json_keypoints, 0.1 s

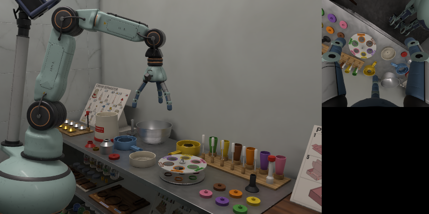R 267 -305 329, 0 0 -100, -1 100 0, 142, tips 0 -81 147, 70 40 147, -70 40 147. Base. Camera -540 -1193 567, 67 71 -20, 73 -69 1
{"arm": {"points": [267.3, -304.6, 449.3, 267.9, -385.7, 329.3, 266.9, -223.6, 329.3], "thumb": [0.0, -80.9, 146.8], "index": [69.8, 40.2, 146.9], "middle": [-69.8, 40.2, 146.9]}, "base": [0.0, 0.0, 0.000]}

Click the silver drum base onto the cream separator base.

{"arm": {"points": [281.5, -280.9, 442.3, 283.9, -352.4, 322.3, 279.3, -209.3, 322.3], "thumb": [0.0, -69.8, 146.7], "index": [59.8, 34.2, 146.9], "middle": [-59.8, 34.2, 146.9]}, "base": [-0.1, 0.0, 0.000]}
